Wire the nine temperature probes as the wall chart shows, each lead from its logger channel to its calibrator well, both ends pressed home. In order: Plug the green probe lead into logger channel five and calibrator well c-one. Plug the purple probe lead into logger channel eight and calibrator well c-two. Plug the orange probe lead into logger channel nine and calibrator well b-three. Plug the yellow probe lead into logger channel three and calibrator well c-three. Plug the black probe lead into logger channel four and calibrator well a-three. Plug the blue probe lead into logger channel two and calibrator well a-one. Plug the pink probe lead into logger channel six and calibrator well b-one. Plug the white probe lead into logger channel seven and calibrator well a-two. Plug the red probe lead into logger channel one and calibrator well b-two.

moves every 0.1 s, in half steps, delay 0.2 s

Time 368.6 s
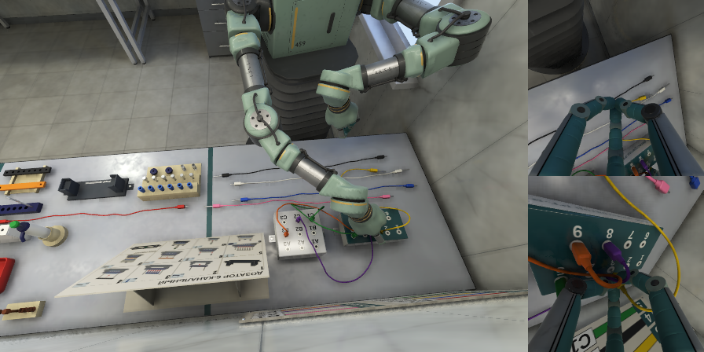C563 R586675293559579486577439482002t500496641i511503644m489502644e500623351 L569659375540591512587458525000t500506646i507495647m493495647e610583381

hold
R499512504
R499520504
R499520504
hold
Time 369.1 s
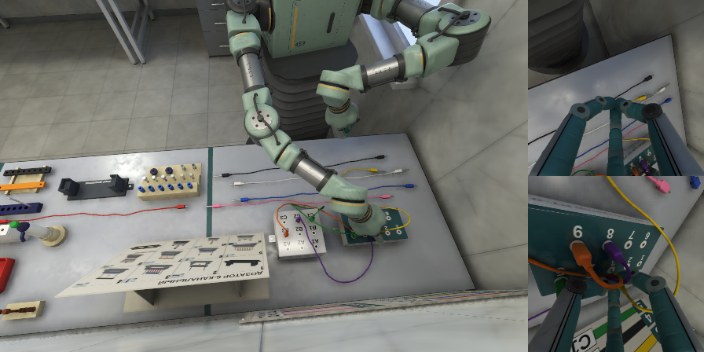C563 R586676293559579486577439482001t500496641i511503644m489502644e501623351 L569659375540591512587458525000t500506646i507495647m493495647e610583381

R502506502
R502500502t500509495
R502498502t500503499i482493489m518493489
Rt500491504i496501498m504502498
Rt500483506i506507502m493508502 Lt500497499
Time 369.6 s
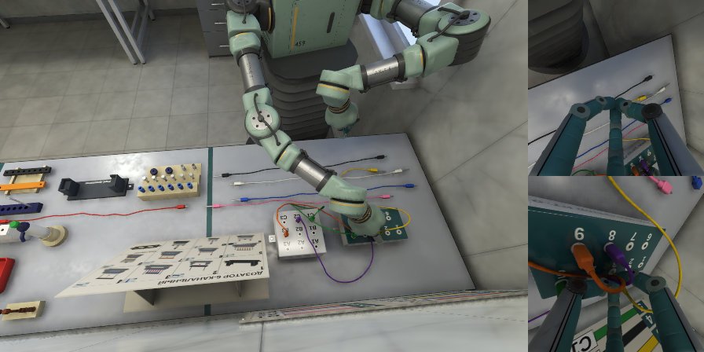C563 R586676293559579486577439482001t500497640i511503644m489502644e501624351 L569659375540591512587458525000t500506646i507495647m493495647e610583381

Rt500481506i507508503m491509503
Rt500484505i507508503m491510503
Rt500489502m495505501
Rt500491502i502501500m499501500
Ri500499500
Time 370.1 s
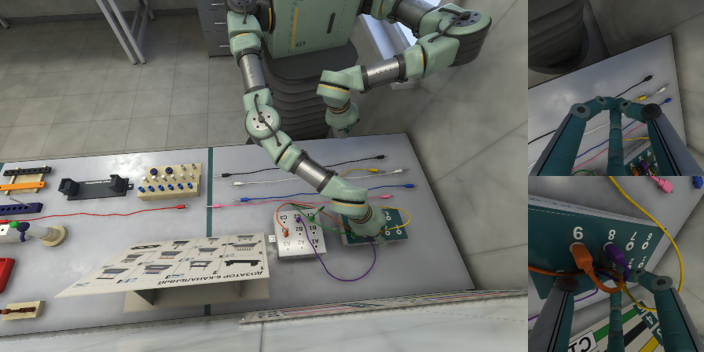C563 R586677293559579486577439482026t500480646i518511647m481511647e501623351 L569659374540591512587458525000t500506646i507495647m493495647e610583381

R497488506
R495480507t500500502i496497500m504498500
R495472507t500509501i495497500m504497500
R495470507t500510499i494497499m504497500
Rt500508499i494497500m505497500
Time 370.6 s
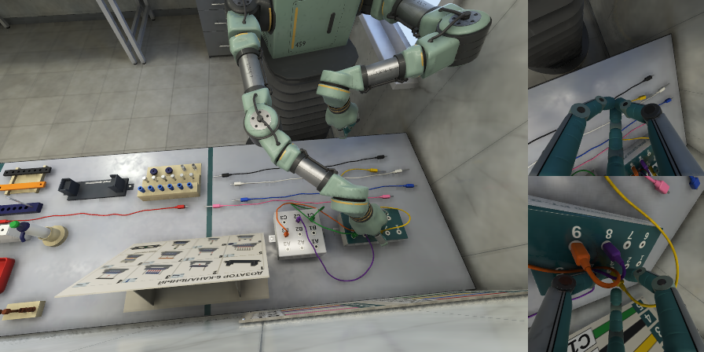C563 R586675293559580486577439482027t500476648i518510647m482510647e500623351 L569659374540591512587458525000t500506646i507495647m493495647e610583381

R499486506t500503498i498499499m502499499
Rt500508497i491495496m509495496
Rt500504500i497498500m503498500
Rt500503501i497498501m503499501
Rt500502502i499500502m501500502
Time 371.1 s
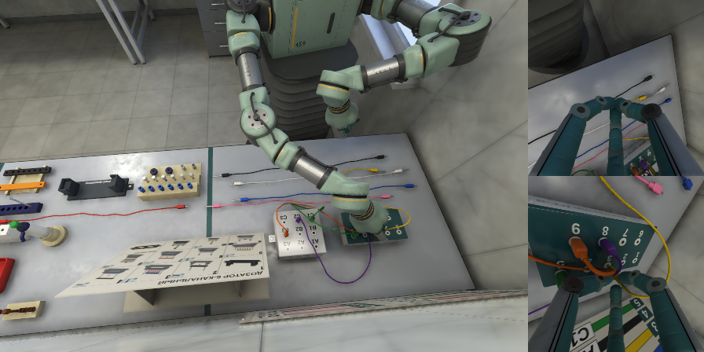C563 R585672293559579486577439482007t500488645i510505645m489506645e498621350 L569659375540591512587458525000t500506646i507495647m493495647e610583381

Rt500504500i496498500m503498500
Rt500505500i495498500m504497500
Rt500506500i499500500m501500500
R499500504t500505500m500501500
R497506506t500507499i500500499
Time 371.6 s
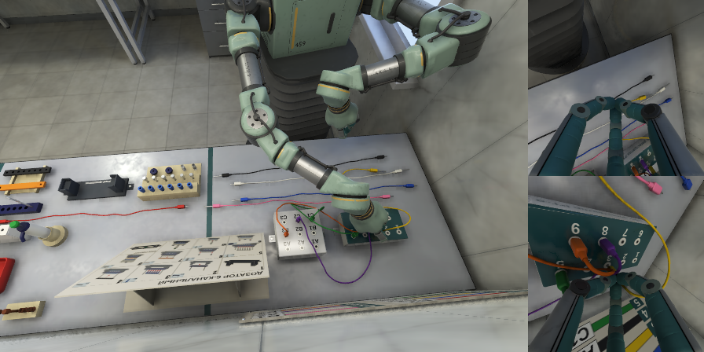C563 R585672293559579486577439482001t500493647i508504648m491504647e498621350 L569659375540591512587458525000t500506646i507495647m493495647e610583381

R495514505t500506496i491494495m508495496
R495512505t500506496i490493495m510494495
R497508504i490493495m510493495
hold
Rt500504498
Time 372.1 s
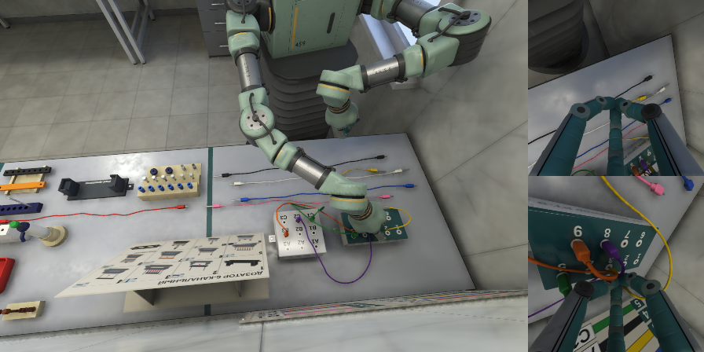C563 R585673294560579486577439482000t500498646i507505647m491505647e498622350 L569659375540591512587458525000t500506646i507495647m493495647e610583381

hold
hold
R497514504
R497522504
R497530504
R497536504 Li496501498
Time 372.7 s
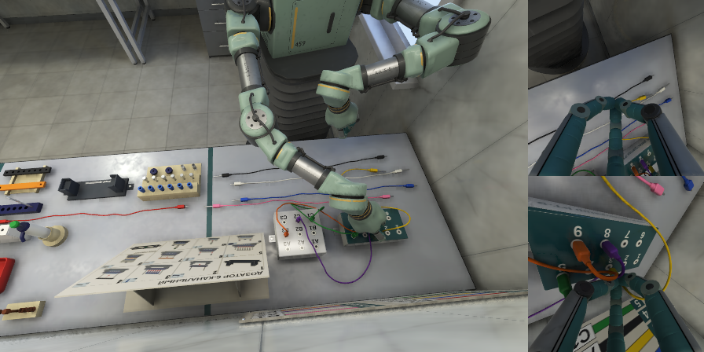C563 R585673294560579486577438482000t500498646i507505647m491505647e498622350 L569659375540591512587458525000t500506646i507495647m493495647e610583381

R497542504
R498548502
R498554502
R497558504
R499558504
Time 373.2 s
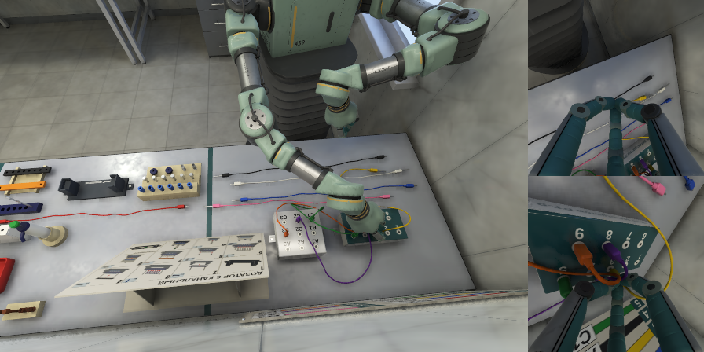C563 R584674294561578485576437483000t500499645i508508648m491508648e498624351 L569659375540591512587458525000t500506646i507495647m493495647e610583381

hold
hold
R499518504501500504500i488489494m510491495
R497492504500500500500t500496500i493492496m505493496 L505500497t500503500i501499499m500499499
R497478506t500486501i502498497m496498498 L509498493t500512500i508495500m493495500
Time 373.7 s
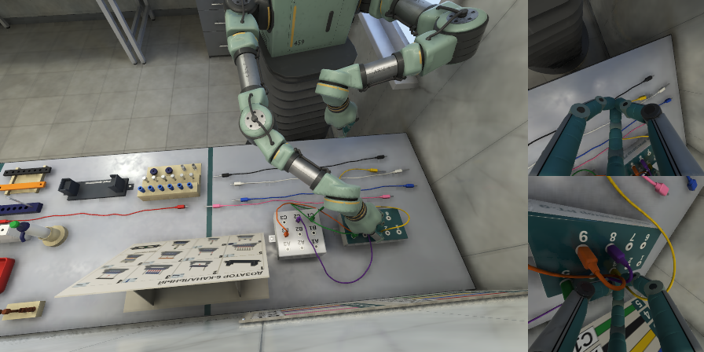C563 R584675294562577485575436483002t500499645i509510648m491509648e498625351 L568659375541591512587458525000t500506646i507495647m493495647e610583381

R492468509t500481502i510502499m491503499e479478492 L514496490t500518500i512492500m488492500
R485452514t500483501i511505499m490505500 L525502484i512493501m488493500
R478436521497500504500 L537510476498502498500t500508500m492496500
R467420527500498514500i505502500 L547520465500514488500i503499500e516532499
R454412531501494529500 L552528458502528476500m499500500e497536493
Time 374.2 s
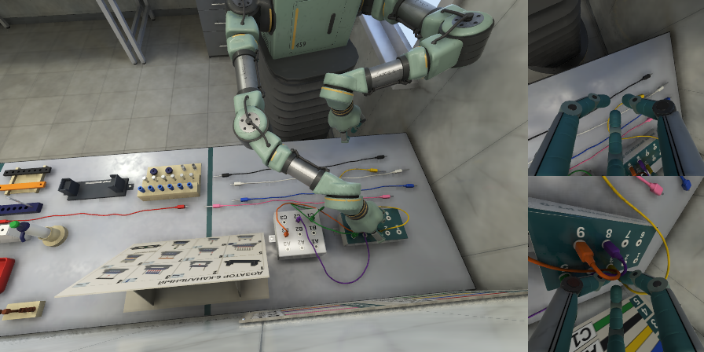C563 R583671294562577485575436483019t500482647i515509646m485509646e492622349 L571659372540591512587458525024t500521646i517489646m484489647e612583382

R435408537504492547500 L555538455502540466500t500499500e474546485
R417416548506488560500 L555544455501546460500m500501500
R399428556505488568500 L552546458501548460500i500501500
R386448561504488570500i499500500 L549550466502544464500i499501500
R380470562506488570500 L543552475500530476500
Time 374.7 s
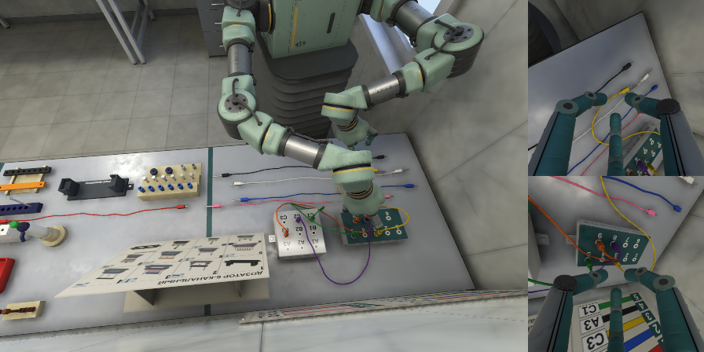C563 R571654301543590488588456485028t500478646i520511646m481511647e486604347 L583666362557582503582442507030t500523646i520488646m480488646e611590380

R380488562506488568500 L538552480500514488500
R389504558506490560500 L530542489499504496500
R400512552504492549500 L521532494
R415516544503494531500 L510516500
R431516537
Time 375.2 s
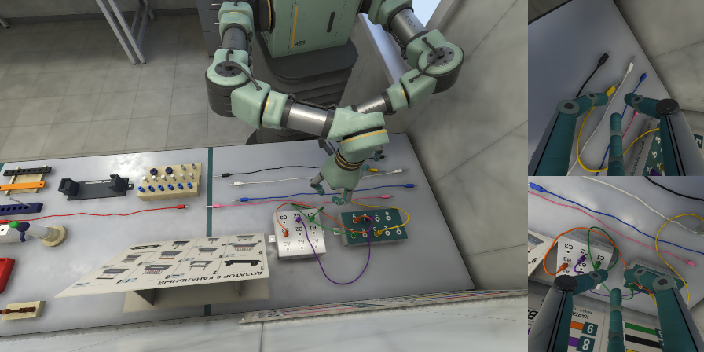C563 R544648314495600493600505493028t500478646i519511646m481511647e483587347 L593678356570570491570429490029t500523646i519489646m480489646e610602379

R449514528
R464510520502500502500
R482506513 L500498502
hold
hold
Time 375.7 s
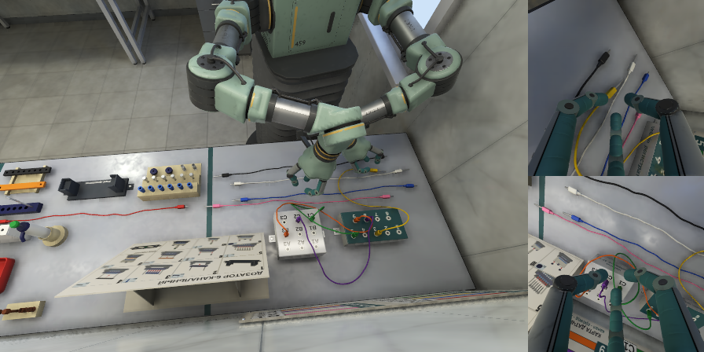C563 R529651321482598493598518496027t500478646i519511646m481511647e473585348 L594680355570570490570429490029t500523646i519489646m480489646e611604380

hold
hold
L512506502e515522505
L524514500500500502500
L536526502
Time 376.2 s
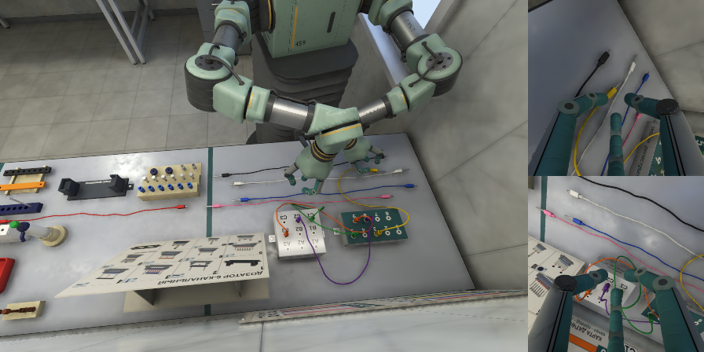C563 R528652322481598494598519496027t500478646i519511646m481511647e473585348 L594680355570570490570429490029t500523646i519489646m480489646e611604380

L536528500
L528530501
L518524501
L509514508
L504504515
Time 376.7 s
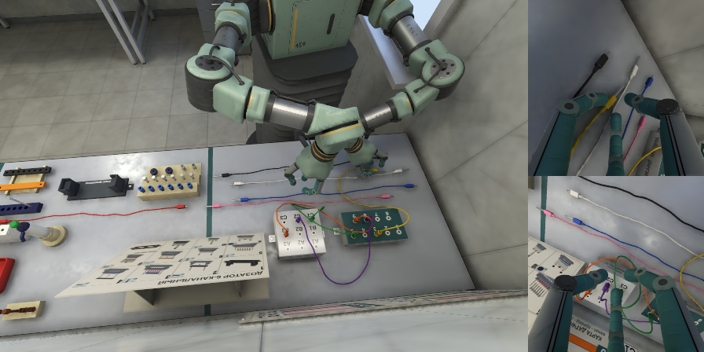C563 R528652322481598494598519496027t500478646i519511646m481511647e473585349 L600686355570571490570430490029t500523646i519489646m480489646e617611382

L502500523
L501500527
L502502523
L502506514
L499508504
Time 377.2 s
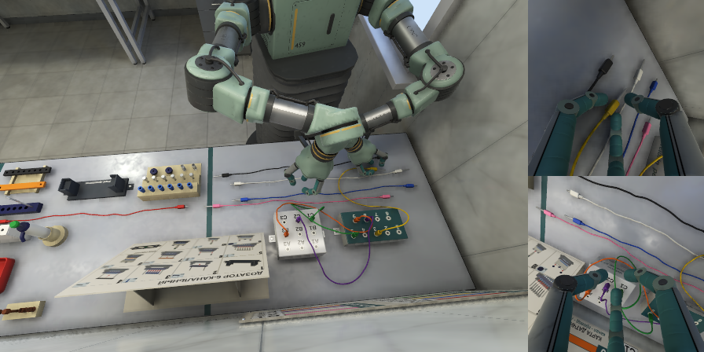C563 R528652322481598494598519496027t500478646i519511646m481511647e473585349 L602688358570571490570430490029t500523646i519489646m480489646e619612383

L500510500t500497500i498502500m503502500
L500508498i496502499m504501499
L500508498t500492497i488505495m511505495
Lt500485493i480509490m519509490
Lt500479489i475512483m525512484
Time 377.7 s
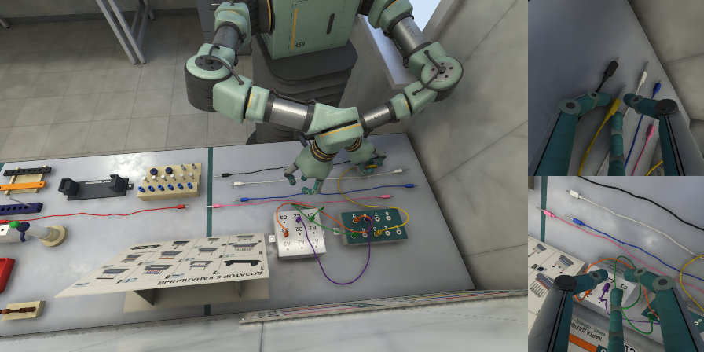C563 R528652322481598494598519496027t500478646i519511646m481511647e473585349 L601690359570571490570429490023t500521646i517493646m483492645e619613383

Li477510485m522511486
Li477509485m522509486
Lt500490495
Lm522509486
Li476509484
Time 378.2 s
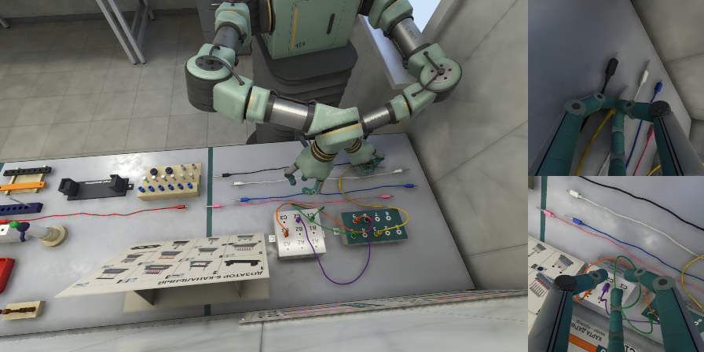C563 R528652322481598494598519496027t500478646i519511646m481511647e473585349 L602690358570571490570429490004t500507640i511498643m489498642e618614383

Lt500490495m523509485
hold
Lt500489494
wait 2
R502488502
R502478502
R500466502 L499492504
R500462502 L497480504
R500466502 L493462503
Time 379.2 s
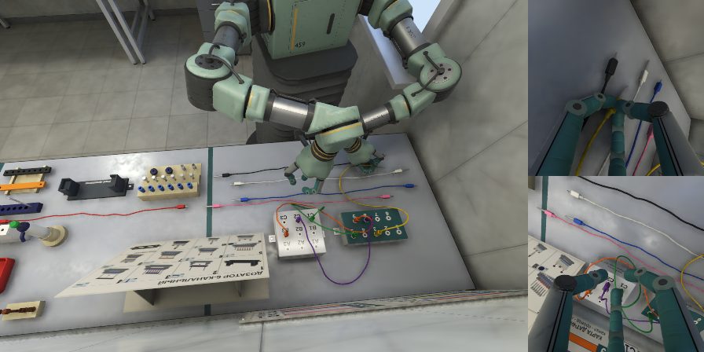C563 R528651322481598494598519496027t500478646i519511646m481511647e473584349 L601690358570571490570429490003t500506641i511499644m489498643e618613383

R502474502 L489446502
R501484504 L487428504
L487416504
R500496502 L493406505e498422500
L499406504e507426505
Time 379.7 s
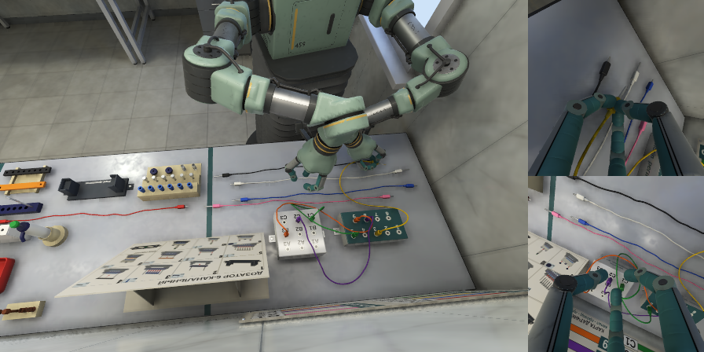C563 R528645322481598494598519496027t500478646i519511646m481511647e473580350 L600682359570571490570430490003t500506641i511498644m489498643e617605382

L508416501
L514434500
L514450500
L512464500
L508480501
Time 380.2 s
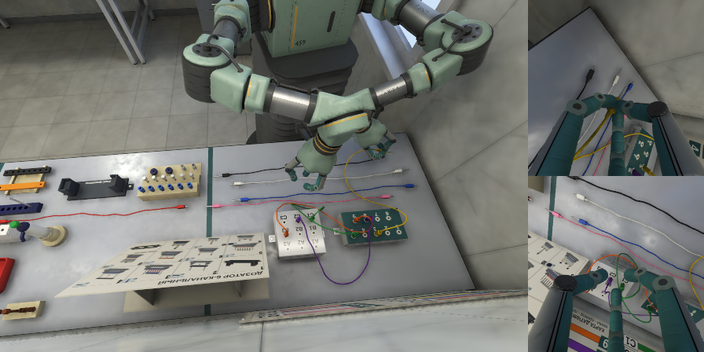C563 R528645322481598494598519496027t500478646i519511646m481511647e473580349 L600663359570571490570430490003t500506641i511498644m489498643e618588383

hold
hold
hold
B500499500
B498491500
B496478501
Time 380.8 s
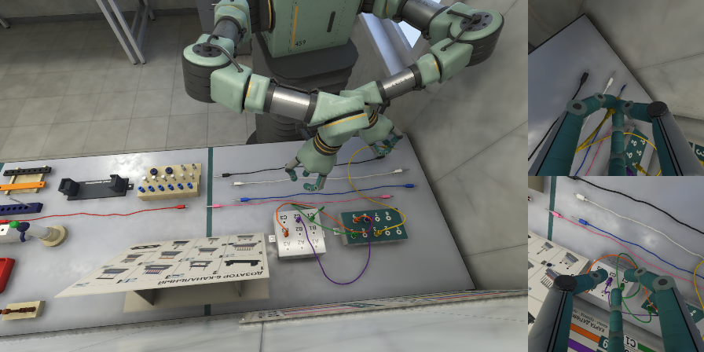C563 R528644322481598494598519496027t500478646i519511646m481511647e473580349 L602659358570571490570430490003t500506641i511498644m489498643e620584384

B494463502
B492452503
B491447502
B491450502
B493461502
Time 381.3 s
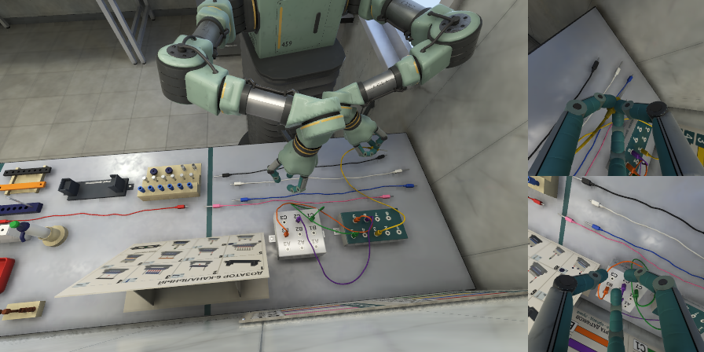C563 R513644320481598494598519497027t500478646i519511646m481511647e460580348 L586659357570571490570430491003t500506641i511498644m489498643e606584382

B496476501
hold
hold
hold
hold
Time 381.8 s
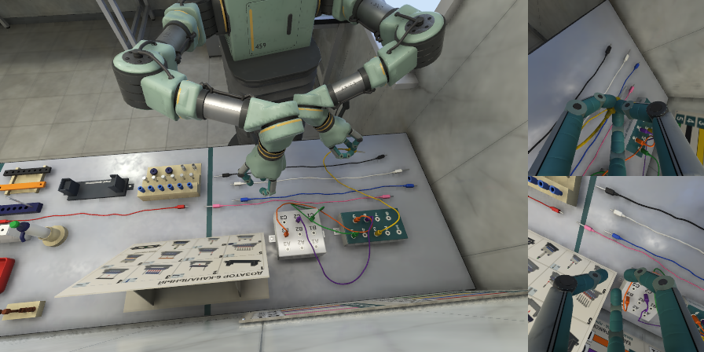C563 R498645318481598494598519497027t500478646i519511646m481511647e445580345 L572659356570571491570429491003t500506641i511498644m489498643e591585381

hold
hold
hold
hold
hold
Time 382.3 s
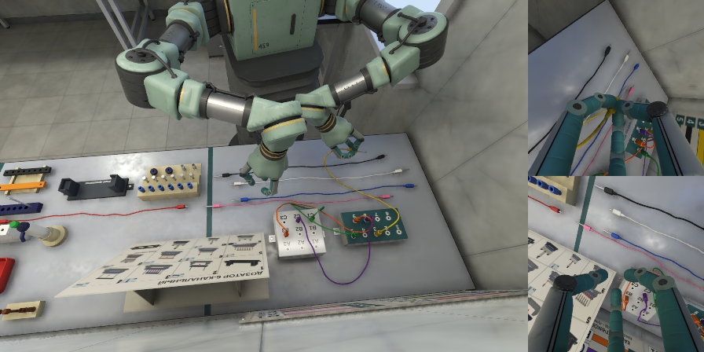C563 R498644318481598494598519497027t500478646i519511646m481511647e444580345 L572659356570571491570429491003t500506641i511498644m489498643e590584381

hold
hold
hold
R493484505500500502500 L494482501
R486474508501500506500 L492470499500498502500
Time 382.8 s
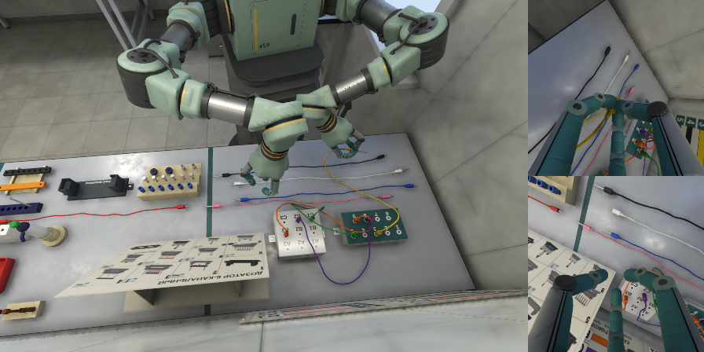C563 R499645318481598494598519497027t500478646i519511646m481511647e444580345 L573659356570571491570430491003t500506641i511498644m489498643e590584381

R467472515502498514500 L492470499
R445484523501496527500 L498484502
R420504529501494539500
R405520534502492547500
R394538538503492553500
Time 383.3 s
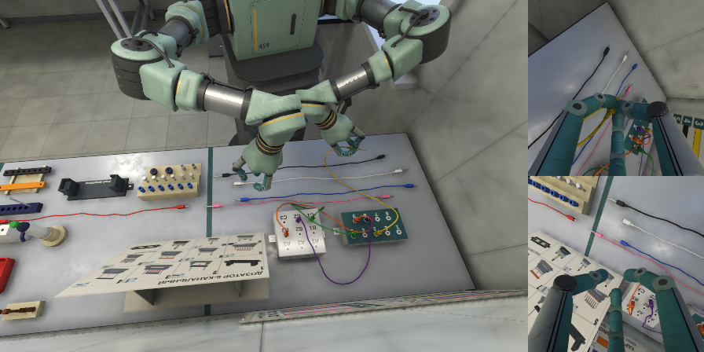C563 R494641320473596494596527498027t500478646i519511646m481511647e443575347 L571655355569572491571430491003t500506641i511498644m489498643e589581381

R387548541504490558500
R392550540505492554500
R402546536505494543500 L498494502498500502500
R420538531501496527500e481528495 L481474495496496510500
R435532525 L462450485492490521500
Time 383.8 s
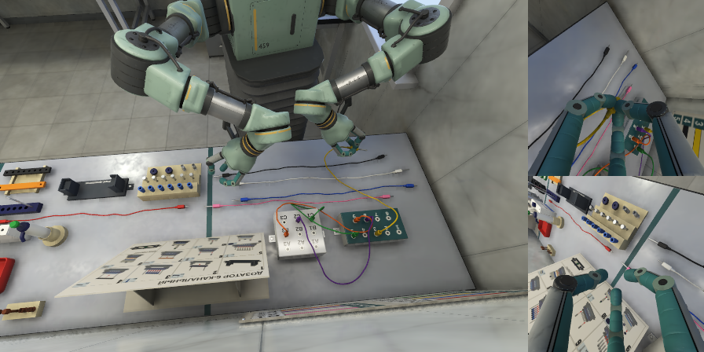C563 R467650329436577493576564506027t500478646i519511646m481511647e443573347 L571655355569572491571430491003t500506641i511498644m489498643e589581381

R452522520 L438432471488482536500
R465516514 L424428460484476548500e509484508
L412430448482470558500
R495502505 L409434438481468564500
L409442427481468566500
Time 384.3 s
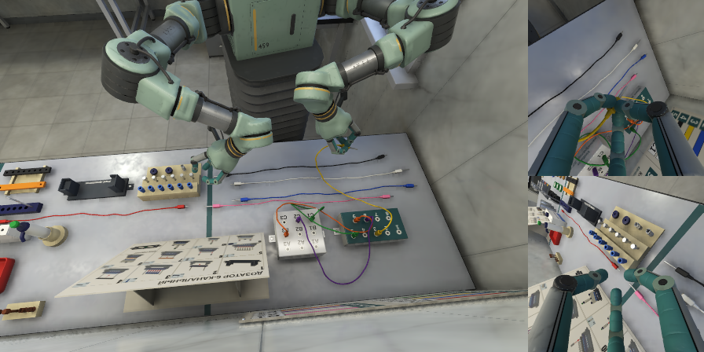C563 R455656333430571492571570507027t500478646i519511646m481511647e437577347 L561646350556583492583444503003t500506641i511498644m489498643e590576383

L411450418479468565500
R502496502 L412460410479468565500
L415472402477468565500e485566479
L422490397477468565500e485582479
L429510394477466565500e485596481
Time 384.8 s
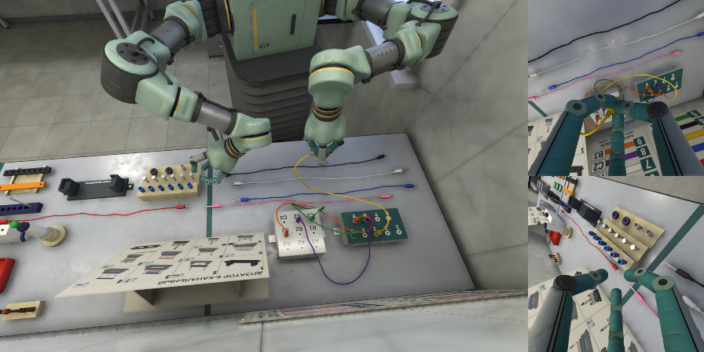C563 R454657333430571492571570507027t500478646i519511646m481511647e436578347 L537633331508599486594497533003t500506641i511498644m489498643e590579382

L438540398479466565500
L445566407479468563500
L460590426480472555500
L470602448482476546500
L485600471487486528500
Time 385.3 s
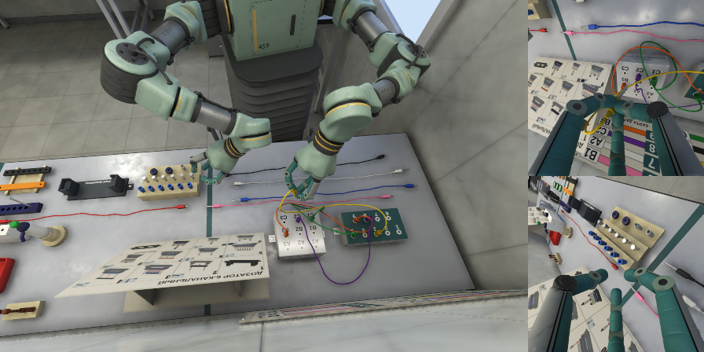C563 R454657333430571492571570507027t500478646i519511646m481511647e436578347 L521640307467588468572546552003t500506641i511498644m489498643e587599378

L490588486491492515500
L495568495
L496548501
L499526504
hold
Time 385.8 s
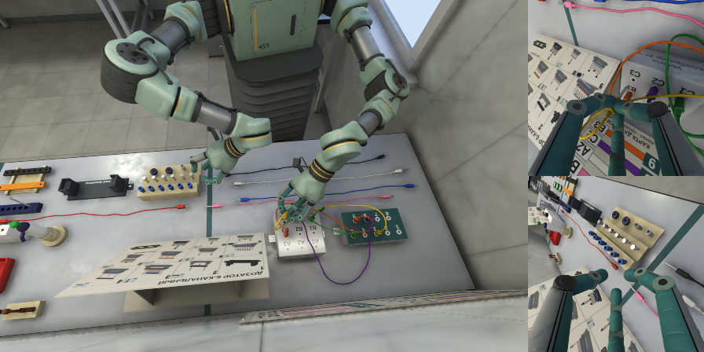C563 R454657333430571492571570507027t500478646i519511646m481511647e436578347 L518659301456579458558561554003t500506641i511498644m489498643e587621381

hold
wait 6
L507500507
L509504508
L509508506
L504508503
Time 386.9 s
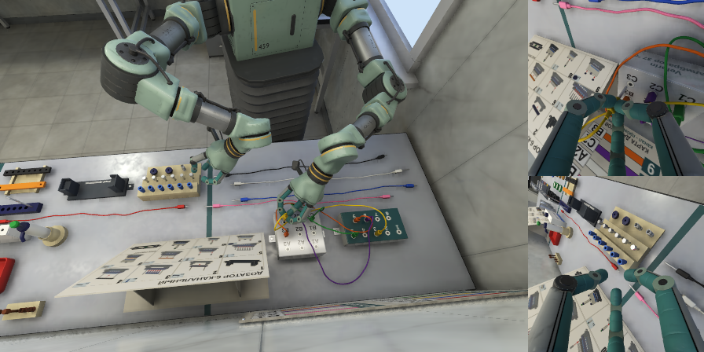C563 R454657333430571492571570507027t500478646i519511646m481511647e436578347 L518662301456579458558561554003t500506641i511498644m489498643e587623381

L502506500i475510483m524510484
L498506498
L500508500
L500510502
Lt500489494i474510482
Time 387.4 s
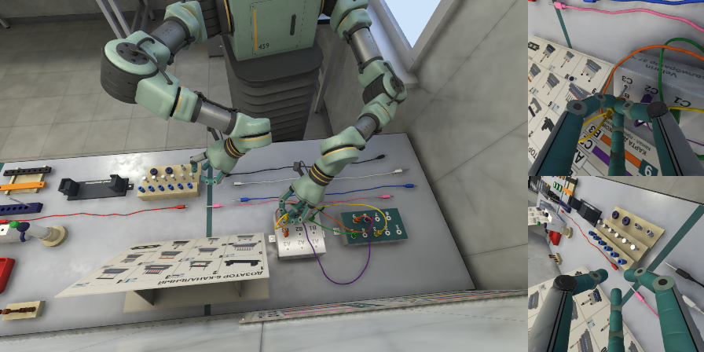C563 R454657333430571492571570507027t500478646i519511646m481511647e436578347 L519664301456579458558561554002t500506641i511499644m489498643e587625382

hold
hold
Lm525510483
hold
L502500502
L502506502
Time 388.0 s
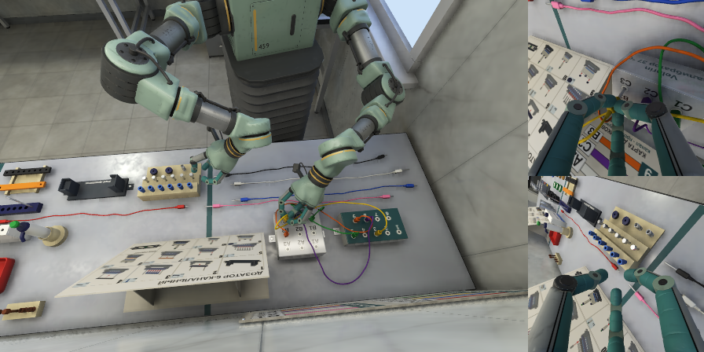C563 R454657333430571492571570507027t500478646i519511646m481511647e436578347 L519666301456579458558561554002t500505641i511498644m489498644e587626382

L501514504
L501520504
L504528503
L502532502
L504534501
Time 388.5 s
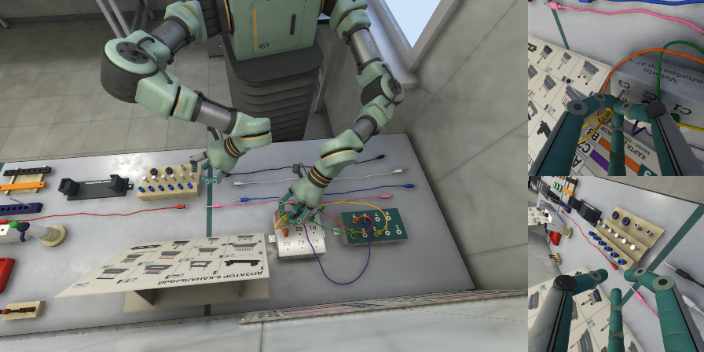C563 R454656333430571492571570507027t500478646i519511646m481511647e436578347 L519667301455579458557562554001t500504640i511498644m490497644e587627382

L504534501m525511483
L504538501i473511481
L504534501t500494497
Li474508483
hold
